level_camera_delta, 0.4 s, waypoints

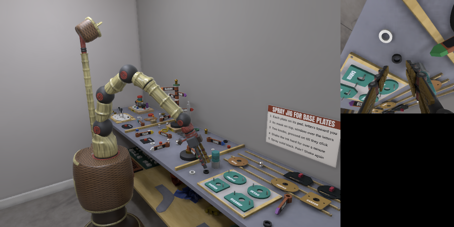R 167 697 1337, 41 91 -10, 25 0 97, 48. Base. Camera 761, -1 28 96, 100 5 0

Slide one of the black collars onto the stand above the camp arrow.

R506537499 B500500500
